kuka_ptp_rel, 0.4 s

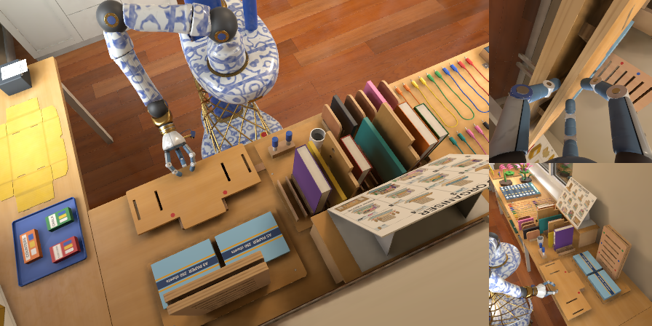R joints 109 68 31 125 -86 -33 -12, 353 -306 31, 88 1 -47, 47 1 88, 37, tips 0 -26 147, 23 14 147, -23 13 147. Torso joints 518. Base. Camera 929 -209 1129, -42 9 -90, 39 92 -9

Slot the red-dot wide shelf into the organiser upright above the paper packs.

GRIP(20.8)
SET_thumb({thumb_x 0.0, thumb_y 5.1, thumb_z 0.0})
SET_index({index_x -4.8, index_y -3.4, index_z 0.0})
SET_middle({middle_x 6.1, middle_y -3.5, middle_z 0.1})
